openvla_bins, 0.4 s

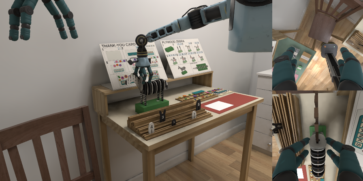R 40 -56 1077, 5 97 26, -54 -19 82, 37, tips 19 -26 132, 19 27 132, -19 33 131, -19 -33 131. L -205 -131 438, 5 96 26, 45 -25 85, 112, tips 19 66 131, 19 -66 131, -19 -66 131, -19 66 131. Base. Camera 427, -4 -96 -26

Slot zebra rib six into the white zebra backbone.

128 134 130 128 128 128 51 128 128 128 128 128 128 128 128 128 128 128 128 128 128 128 128 128 128 255 128 128 128 128 128 128 128 128 128 128 128 128 128 128 128
